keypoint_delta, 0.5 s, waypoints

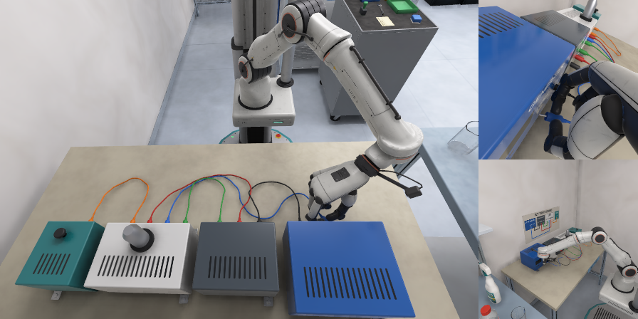R 207 669 247, -8 96 -28, -99 -10 -9, 0, tips 27 52 154, 35 79 157, 9 64 89, -14 61 80, -32 59 72. Base. Camera 1564, -5 81 58, 100 6 0

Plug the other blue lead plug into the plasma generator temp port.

R500500501505501500496500500t502515492i494485491m500500500r500500501l500500500
